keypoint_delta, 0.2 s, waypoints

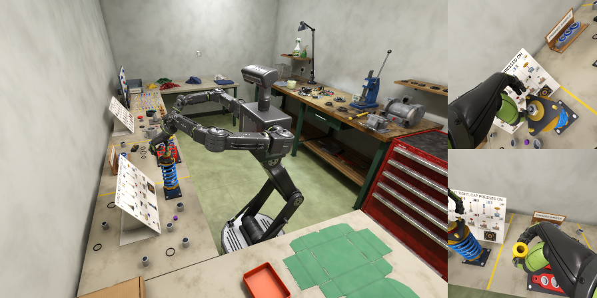R -359 621 1270, 9 87 -49, -99 1 -17, 31, tips 16 22 124, 24 67 125, 6 68 125, -10 43 56, -22 42 51. L -348 628 1012, 0 100 -1, 99 0 10, 41, tips 8 -20 123, 24 -76 125, 6 -76 125, -10 -41 66, -21 -39 60. Base. Camera 929, 0 51 86, 100 0 0

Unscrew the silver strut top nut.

R500500501485501498514501503t502521495i498489497m499491496r500499501l501499501 L502500510510500500493501499t504509501i501500500m500500500r500500500l501500499
